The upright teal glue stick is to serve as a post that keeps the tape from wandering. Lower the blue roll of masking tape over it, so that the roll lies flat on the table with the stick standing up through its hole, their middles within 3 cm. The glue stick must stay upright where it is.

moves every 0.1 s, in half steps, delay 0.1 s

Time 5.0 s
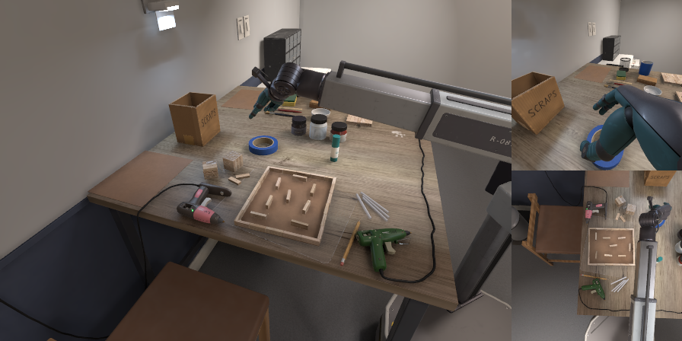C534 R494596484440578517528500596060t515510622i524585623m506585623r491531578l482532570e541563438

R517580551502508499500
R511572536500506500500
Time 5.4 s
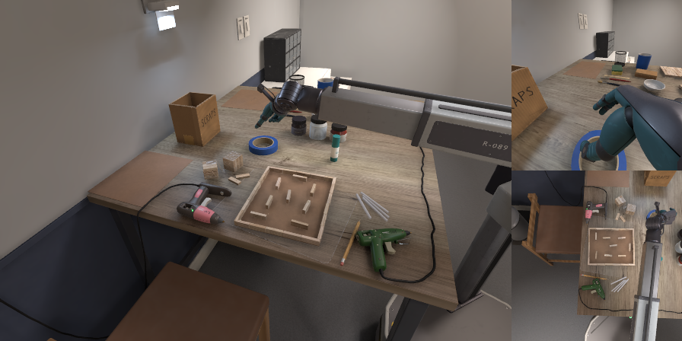C534 R498612496441578521534500594060t515510622i524585623m506585623r491531578l482532570e543577447

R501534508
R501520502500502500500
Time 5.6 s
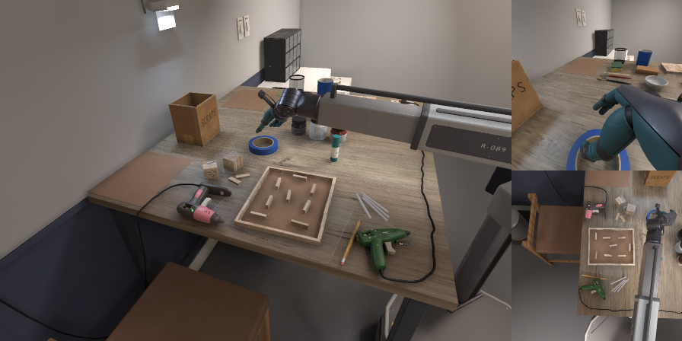C534 R498617498441578522534500594060t515510622i524585623m506585623r491531578l482532570e543581448

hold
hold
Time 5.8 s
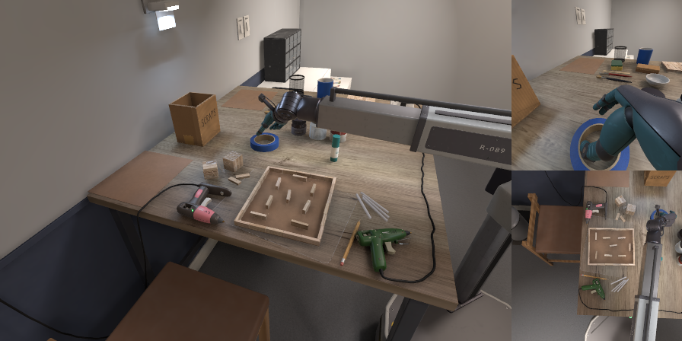C534 R499620499441578522535500594060t515510622i524585623m506585623r491531578l482532570e543583449

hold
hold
